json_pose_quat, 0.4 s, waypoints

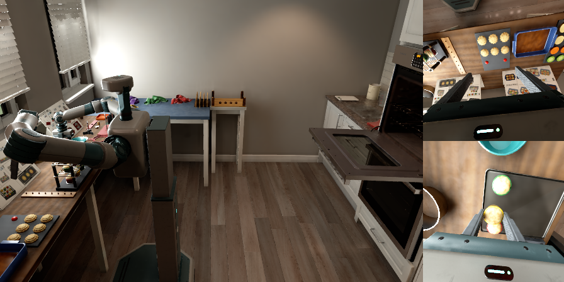R 645 -476 68, 0 1 -100, -100 2 0, 54. L 479 270 356, 33 -1 -94, 1 100 0, 126. Base. Camera -367 1487 1057, -1 -91 -42, -100 1 1
{"right": {"position": [0.645, -0.476, 0.068], "rotation": [0.003, -0.699, 0.715, 0.004], "gripper": 0.054}, "left": {"position": [0.479, 0.270, 0.356], "rotation": [0.166, 0.003, 0.986, -0.003], "gripper": 0.126}, "base": [0.000, 0.000, 0.000]}

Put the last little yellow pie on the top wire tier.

{"right": {"position": [0.598, -0.376, 0.204], "rotation": [0.002, -0.699, 0.715, 0.005], "gripper": 0.052}, "left": {"position": [0.479, 0.271, 0.356]}}
